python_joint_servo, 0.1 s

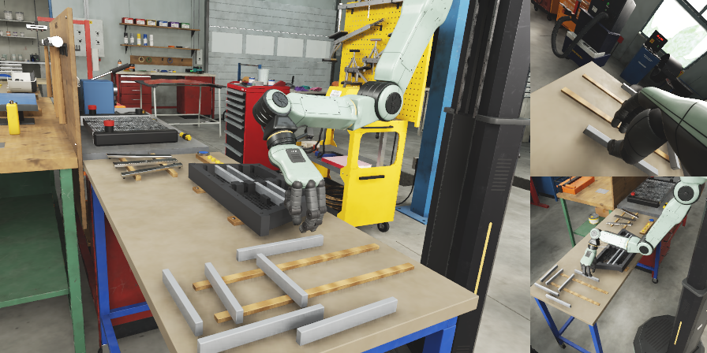R joints -26 20 74 40 -90 -83, 481 346 65, -2 5 -100, -35 94 5, 23, tips 20 35 148, 31 77 150, 9 77 150, -13 48 80. Torso joints 815. Base. Camera 667 1161 398, -12 -95 -28, -99 11 5
arm.servo_j([-0.453, 0.351, 1.291, 0.693, -1.565, -1.452])
arm.gripper.move(0.023)
arm.move_thumb(0.020, 0.035, 0.148)
arm.move_index(0.031, 0.077, 0.150)
arm.move_middle(0.009, 0.077, 0.150)
arm.move_ring(-0.013, 0.048, 0.080)
torso.move(0.815)
base.move(0.000, 0.000, 0.000)

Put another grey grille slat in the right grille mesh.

arm.servo_j([-0.457, 0.361, 1.254, 0.694, -1.553, -1.479])
arm.gripper.move(0.024)
arm.move_index(0.031, 0.078, 0.150)
arm.move_middle(0.008, 0.077, 0.150)
arm.move_ring(-0.013, 0.049, 0.080)
